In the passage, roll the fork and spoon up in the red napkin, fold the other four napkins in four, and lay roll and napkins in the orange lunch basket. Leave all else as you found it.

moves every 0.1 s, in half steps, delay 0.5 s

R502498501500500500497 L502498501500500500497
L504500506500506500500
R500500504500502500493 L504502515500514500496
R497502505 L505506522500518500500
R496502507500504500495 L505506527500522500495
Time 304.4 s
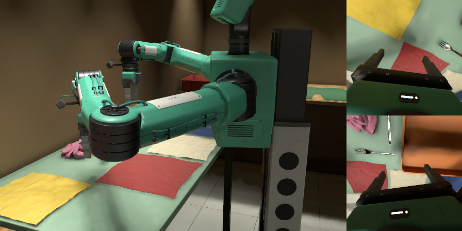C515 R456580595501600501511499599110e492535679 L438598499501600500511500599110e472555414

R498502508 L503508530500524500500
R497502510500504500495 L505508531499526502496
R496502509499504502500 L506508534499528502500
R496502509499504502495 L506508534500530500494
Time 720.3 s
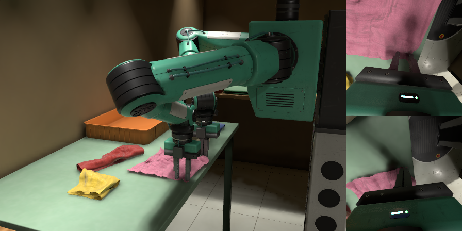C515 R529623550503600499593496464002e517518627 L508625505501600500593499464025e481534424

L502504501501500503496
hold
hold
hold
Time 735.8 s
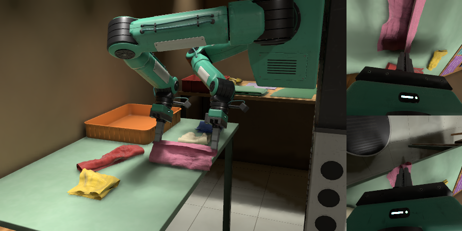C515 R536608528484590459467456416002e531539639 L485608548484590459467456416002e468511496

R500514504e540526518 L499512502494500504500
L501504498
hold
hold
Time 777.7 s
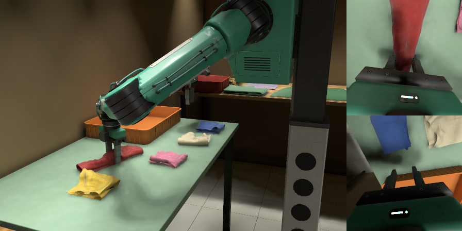C515 R519593645500600500463500407044e578507710 L444625543501600500570500428038e473549457

L503498499502500501497
hold
hold
hold
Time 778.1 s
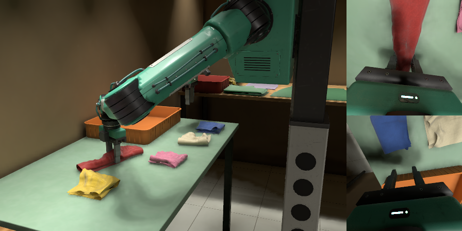C515 R519593645500600500463500407044e578507710 L444625543501600500570500428035e473549457

L500498500500500500497
hold
L501498498500500500497
hold
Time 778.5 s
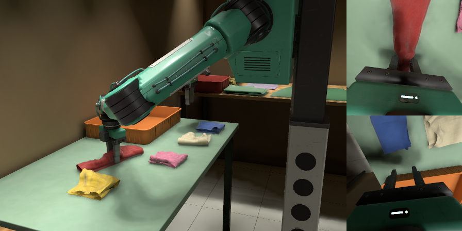C515 R519593645500600500463500407044e578507710 L444625543500600501570500428029e474549457

L503500499500500500497
hold
L503498499499500502497
hold
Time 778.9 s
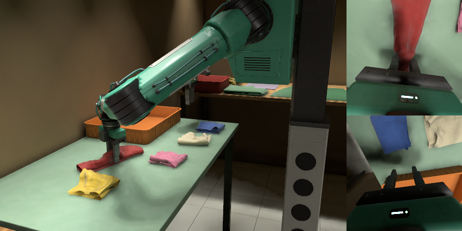C515 R519593645500600500463500407044e578507710 L444625543500600501570500428023e474549457

L501498498500500500497
hold
hold
hold
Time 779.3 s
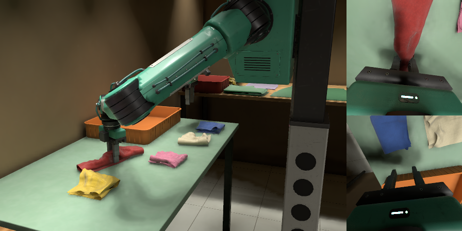C515 R519593645500600500463500407044e578507710 L444625543500600501570500428017e474549457

L501498498500500500497
hold
L503498499500500500497
hold
L502500501
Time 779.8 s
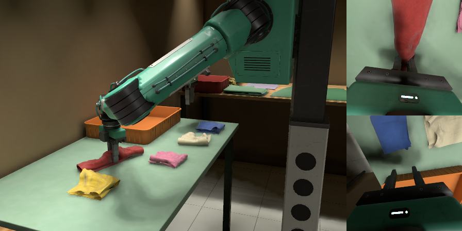C515 R519593645500600500463500407044e578507710 L444625543500600500570500428014e474549457

hold
hold
hold
hold
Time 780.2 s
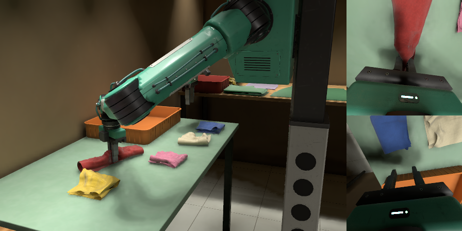C515 R519593645500600500463500407044e578507710 L444625543500600500570500428010e473549457

hold
hold
hold
hold
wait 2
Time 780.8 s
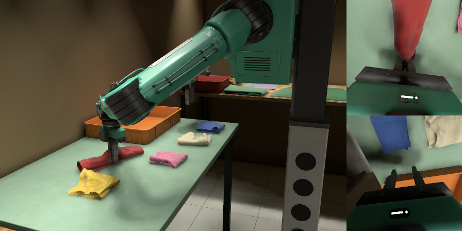C515 R519593645500600500463500407044e578507710 L444625543500600500570500428010e473549457

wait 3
L501492498
L501486498
L500482500
L500478500500502500500
L500474500
L500472500e491484500
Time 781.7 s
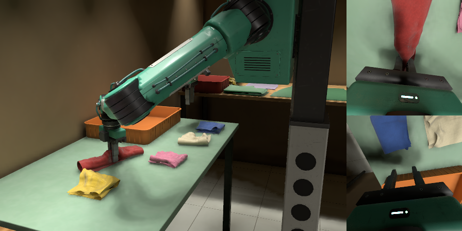C515 R519593645500600500463500407044e578507710 L444625543500600500570500428010e473549457

L500468500
L499464502
L501456503500502500500
L501448503
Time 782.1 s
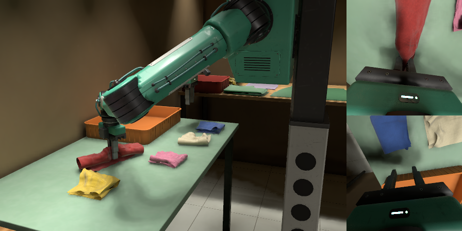C515 R519593645500600500463500407044e578507710 L444622543500600500569500428010e473548457

L500442504500504500500
L498438504
L500442504500502500500
L500446504
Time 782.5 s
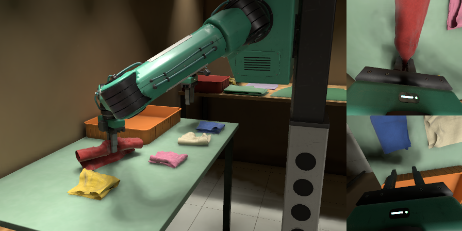C515 R519593645500600500463500407044e578507710 L444614543500600500569500428010e471544456

L503454504500502500500
L501464503
L502480501
hold
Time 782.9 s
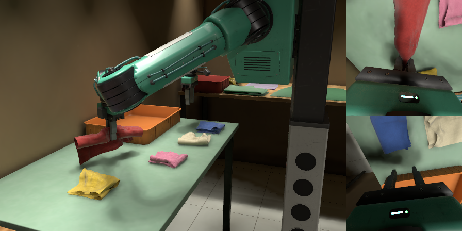C515 R519593645500600500463500407044e578507710 L443602544500600500567500426010e470540456

L501498498
hold
hold
L503498499
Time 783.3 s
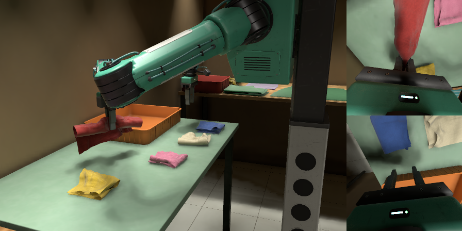C515 R519593645500600500463500407044e578507710 L443593545500600500567500425010e468537456

hold
hold
hold
hold
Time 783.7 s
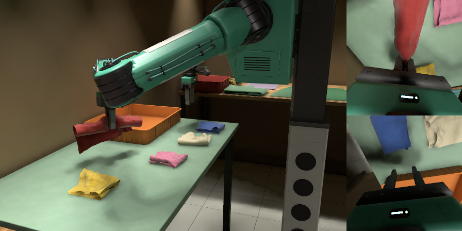C515 R519593645500600500463500407044e578507710 L443593545500600500567500425010e468537456

hold
L498488517502510501500
L497478538502520501500
L494472553499526502500
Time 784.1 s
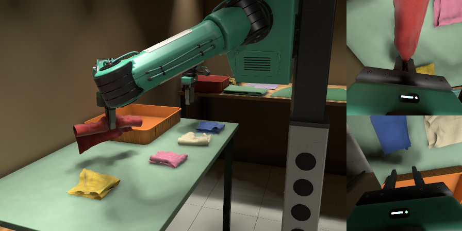C515 R519593645500600500463500407044e578507710 L443593545500600500567500425010e468537456

L492472556499528502500
L494478557500530500500
L496486554500530500500
L498492550499528502500
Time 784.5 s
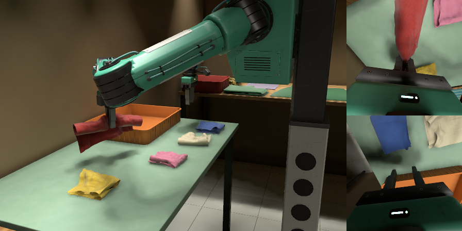C515 R519593645500600500463500407044e578507710 L443593546500600500564500423010e467537457

L497494547499526502500
L497494547500528500500
L498494550502528501500
L498496548502528501500
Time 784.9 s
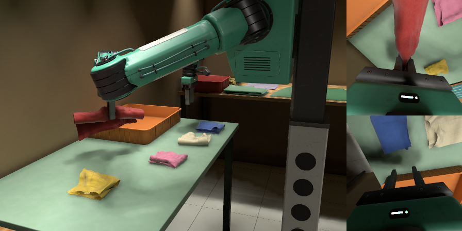C515 R519593645500600500463500407044e578507710 L441588560500600500545500410010e463535468

L499496547500528500500
L499496547500528500500
L498496548500526500500
L501496547500526500500
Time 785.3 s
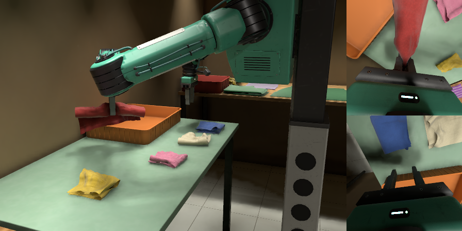C515 R519593645500600500463500407044e578507710 L440587571500600500525500403010e460535479

L503496548502526501500e495488551
L502496550502526501500
L502498550499526502497
L506506556499526502500
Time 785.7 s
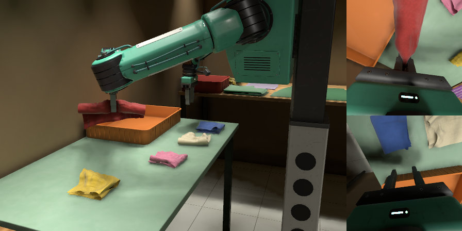C515 R519593645500600500463500407044e578507710 L440587582500600500504500400009e458534489

L508514560502526501500
L508520555502524501500
L508522546500520500500
L505512525500512500500
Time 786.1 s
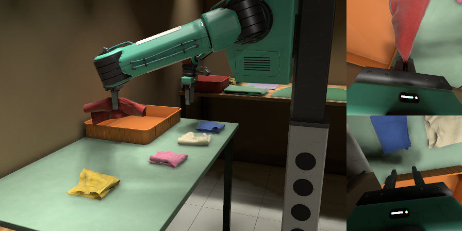C515 R519593645500600500463500407044e578507710 L440586593500600500485500401008e457532500

L504502506
hold
hold
hold
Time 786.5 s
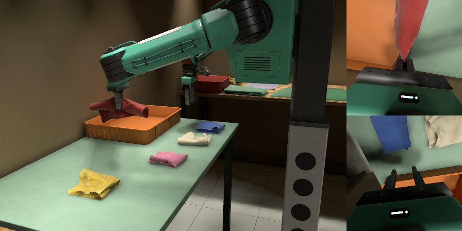C515 R519593645500600500463500407044e578507710 L441590605500600500467500406006e459532513

hold
hold
hold
hold
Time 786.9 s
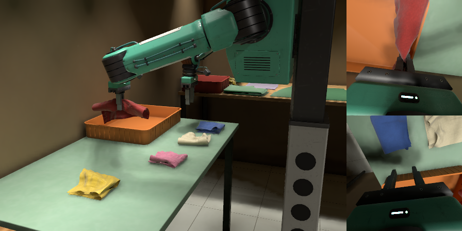C515 R519593645500600500463500407044e578507710 L442592608500600500463500407006e460532517

L499510497
L496524498
L496534498
L496536498
L499538497
L501538498
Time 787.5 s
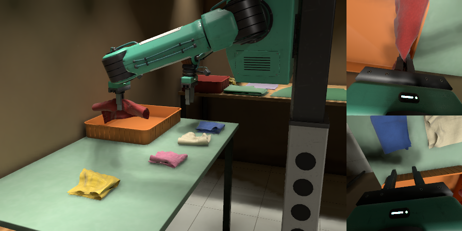C515 R519593645500600500463500407044e578507710 L442592608500600500463500407006e460532517

L502536501502498501500
L503534504
L504532506
L505532509
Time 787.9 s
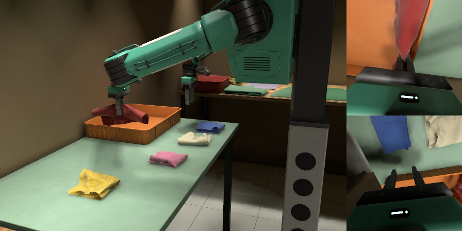C515 R519593645500600500463500407044e578507710 L441597608500600500463500407006e461535518

L507532512
L511532519
L512530521
L511528523
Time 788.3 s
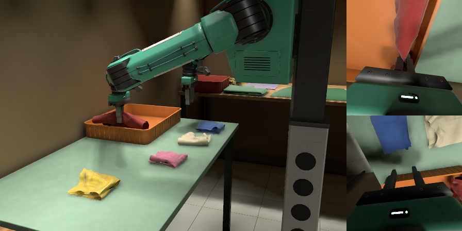C515 R519593645500600500463500407044e578507710 L441607609500600500464500407006e463539519

L510524521
L508518515
L505508507500500500508
hold
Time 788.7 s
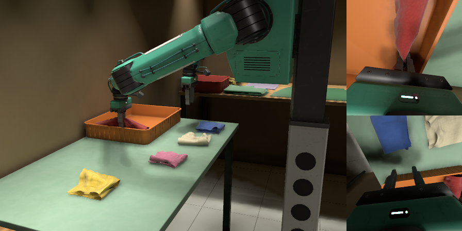C515 R519593645500600500463500407044e578507710 L442615612500600500464500407006e466542524

hold
hold
hold
hold
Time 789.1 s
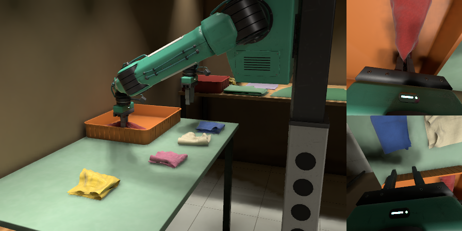C515 R519593645500600500463500407044e578507710 L444620617500600500464500407006e469545529

hold
hold
L500496496
hold
hold
L501498498
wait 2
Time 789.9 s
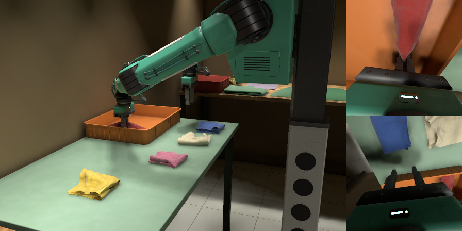C515 R519593645500600500463500407044e578507710 L444621617500600500464500407006e470545530

hold
L501500498
L503504499
L503508499
L503508499502502501500
L503508499
L504510497
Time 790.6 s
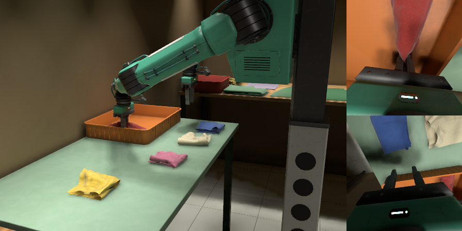C515 R519593645500600500463500407044e578507710 L444621617500600500464500407006e470545530

L501496498
hold
hold
L502498496
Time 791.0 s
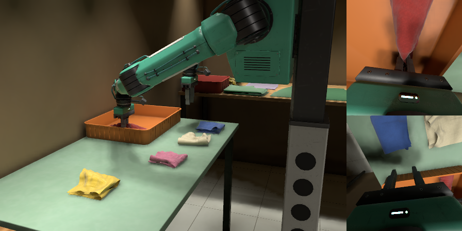C515 R519593645500600500463500407044e578507710 L444622617500600500464500407006e470545531

hold
hold
hold
hold
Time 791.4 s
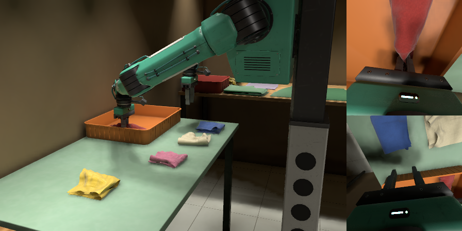C515 R519593645500600500463500407044e578507710 L444623618500600501463500407006e470546531

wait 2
L502498496500500500510
L502498496500500500503
L501498494500500500504
L500498491
L498498490500500500513
L498498490
L498498490501500498510
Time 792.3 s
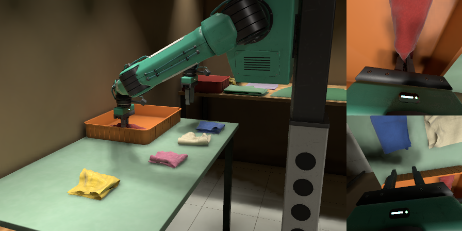C515 R519593645500600500463500407044e578507710 L444623617500600501463500407014e470546530

L500498491
L500498491498500499508
L499498493
L500496496
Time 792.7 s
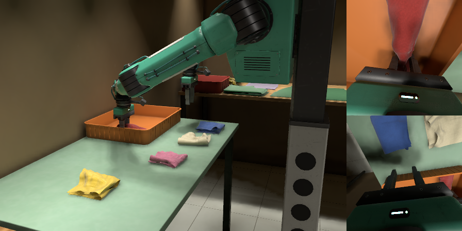C515 R519593645500600500463500407044e578507710 L443623616500600500463500407031e470546529

L500494496
L500492496502498501505
L502486496
L502478496500500500500
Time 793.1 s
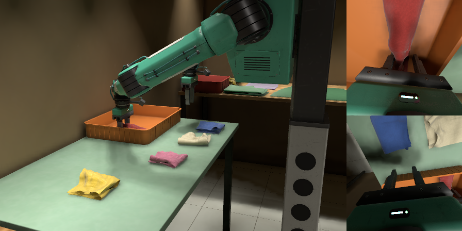C515 R519593645500600500463500407044e578507710 L443623615501600500463500407049e470546528

L501470498
L501464498
L502460496
L503458495
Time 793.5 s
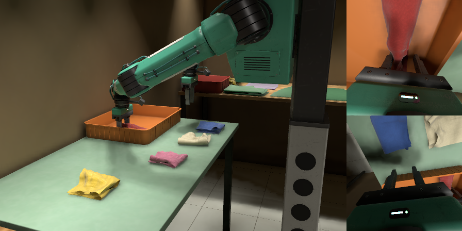C515 R519593645500600500463500407044e578507710 L443622614500600500464500407054e469546528

L506452492500498500500
L507444486500494500500
L509438482500494500500
L512438479500494500500
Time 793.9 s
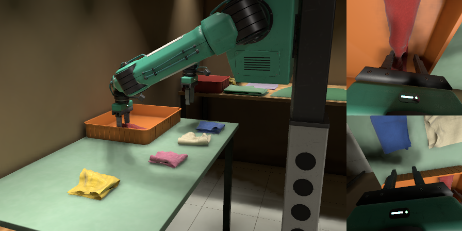C515 R519593645500600500463500407044e578507710 L443616614500600500464500407054e468544526

L512444481500494500500
L508456484500494500500
L505476489
hold
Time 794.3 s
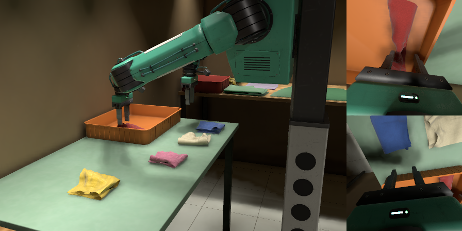C515 R519593645500600500463500407044e578507710 L443606613500600500466500406054e465540523

hold
hold
R500498491500498500500 L500498482501490498500e495496487
R501498485500494500500 L500496464501482498500
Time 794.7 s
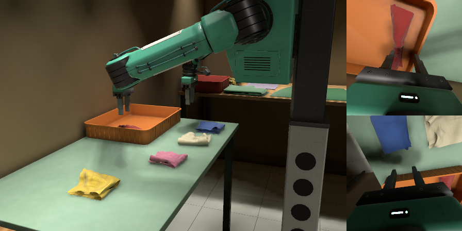C515 R519593645500600500463500407044e578507710 L445595609500600500470500405054e462537518

R501498480500494500500 L497494452500478500500
R500498478500494500500 L497496447500474500500
R500498478500492500500 L497496443500472500500
R502498479500492500500 L496496440500470500500
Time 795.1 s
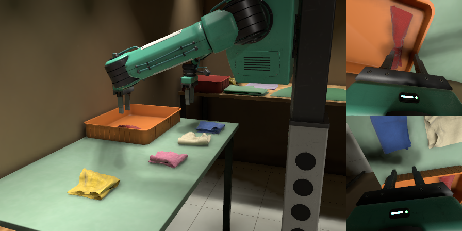C515 R519593645500600500464500407044e578507710 L446594609500600500471500404054e462536518

R501500476500492500500 L497494438500468500500
R499500475502490501500 L498494437500468500500
R499498475502490501500 L497494434500468500500
R500498473500490500500 L495496433500466500500
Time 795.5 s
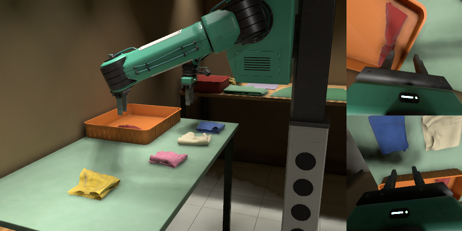C515 R519593642500600500468500405044e575507709 L445594599500600500489500401054e460537509

R501498471500490500500 L497496434500466500500
R501500471500490500500 L498496437498466499500
R501500471500490500500 L497496438498466499500
R500500473500488500500e471500490 L498496441501466498500
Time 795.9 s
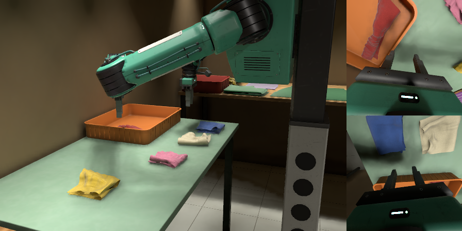C515 R519593637500600501475501403044e571508708 L444593586500600500512500401054e460538496

R499498470500488500500e468498489 L499498444501468498500
R500498469500488500500e469504487 L499500448500468500500
R501500467500488500500e467504486 L500498451500468500500
R499500466499486502500 L502500452500470500500
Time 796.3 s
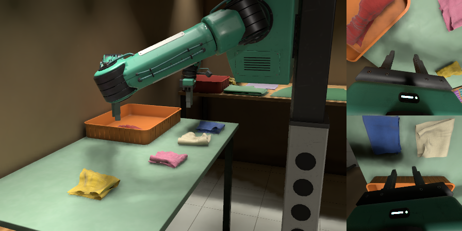C515 R518593631500600500482500402044e565510706 L443592572500600500537500407054e461540483

R497500465499484502500 L501500453500470500500
R499500462500482500500 L499500453500470500500
R500500460500482500500 L501502453500470500500
R499500457500480500500 L501504453498470499500
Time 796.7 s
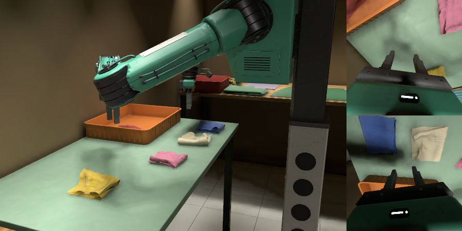C515 R518593625500600500491500400044e559510704 L442592561500600500559500419054e464540472

R499502457500480500500 L501504453498470499500
R499502457500478500500 L502502454500470500500
R500502455500478500500 L502502456500470500500
R499502453500478500500e452502465 L502504456500470500500e514492467
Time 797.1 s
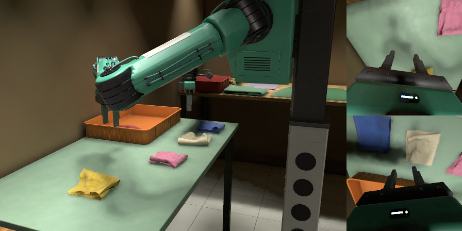C515 R517593618500600500503500400044e551511700 L442592550500600501576500435054e467540462

R499502453500478500500 L502506456500468500500
R499502453500476500500 L502506459500468500500
R499502453500476500500 L503504462500470500500
R499502453500476500500 L503504462500470500500
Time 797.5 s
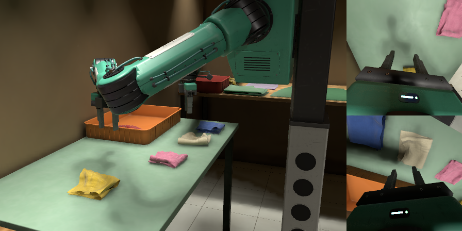C515 R516594608500600500519500402044e542513694 L441593541501600500589500454054e470540454

R499504453499478502500 L502506463500470500500
R499504453499478502500 L503506466500470500500
R498504454498478499500 L503506468500470500500
R496502454498478499500e466500456 L504506469498470499500
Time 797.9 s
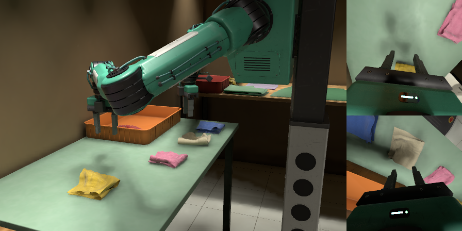C515 R516595598500600501536500407044e532514686 L441595531501600500597500476054e474539446

R496504454500478500500 L503506470498470499500
R497504456500480500500 L504506473500468500500
R499506457500480500500 L506508474500468500500
R497504456499480502500 L505506476500468500500
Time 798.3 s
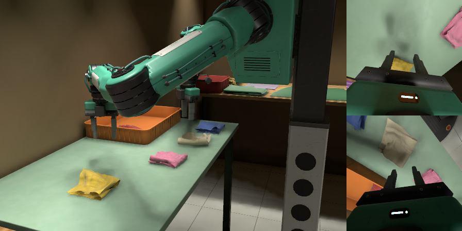C515 R515596589500600501549501413044e524517677 L441596524500600501600500495054e478538440

R495506455499482502500 L504508478500468500500
R494510453500482500500 L504510478499466502500
R495514451500480500500 L504514478499464502500
R496514449500480500500 L505514480500464500500
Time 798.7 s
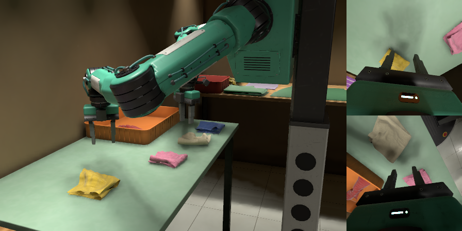C515 R513597578501600500564500423044e516517668 L442598517501600500598499522054e482537435

R493514450499480502500 L505514480500464500500
R493516450497480501508e481506448 L505516480500464500500
R494516453498480499500 L504516482500464500500
R494516454500482500500 L506516483500464500500
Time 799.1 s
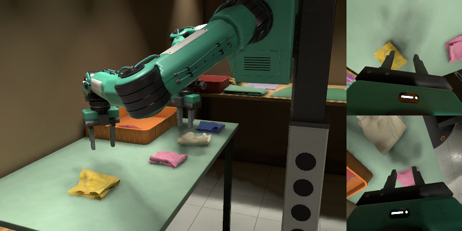C515 R511599568500600501574500433044e511519658 L442600512500600500589500545054e485537431

R495514455499482502500 L506514483500468500500
R496514458499484502500 L505514485500470500500
R496512462500486500500 L504512488500472500500
R496512467500488500500 L504512488500476500497e501496498
